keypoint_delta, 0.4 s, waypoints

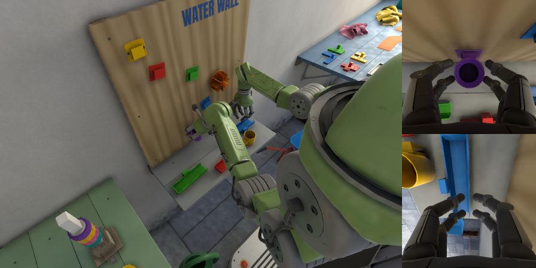R 176 781 778, 5 100 -5, -65 7 76, 14, tips 19 -15 146, 18 15 146, -18 15 146, -18 -15 147. L -55 714 634, -35 82 45, 78 -1 63, 58, tips 19 37 146, 18 -37 146, -18 -36 146, -18 37 147. Base. Camera 1559, -4 76 65, 100 5 0

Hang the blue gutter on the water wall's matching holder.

R500500500503499496497500503t500500500i500501500m500500499r500500499 L506478442508504498503505491t500501500i500499500m500498500r500500500 B500500500
